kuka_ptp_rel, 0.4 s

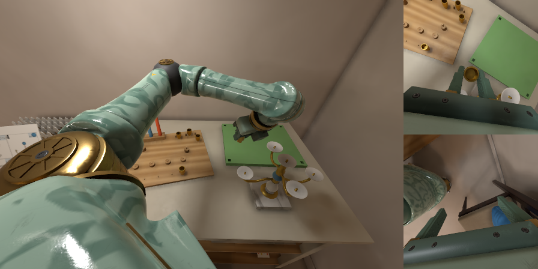R joints -2 8 25 114 139 139 72, 304 -399 772, 0 0 -100, 58 -82 0, 110. L joints 101 43 -94 113 129 -143 12, 469 270 1049, 17 47 -87, 93 -36 -1, 28. Torso joints 344. Base. Head 50 41. Camera 118 65 1389, 48 58 -66, 77 -64 0

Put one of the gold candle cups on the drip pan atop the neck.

R: PTP_REL {A1 0.01, A2 -0.07, A3 0.03, A4 -0.07, A5 0.01, A6 -0.13, A7 0.01}
L: PTP_REL {A1 3.06, A2 -13.92, A3 -0.02, A4 -4.14, A5 0.23, A6 2.35, A7 -5.10}
L: GRIP(17.7)
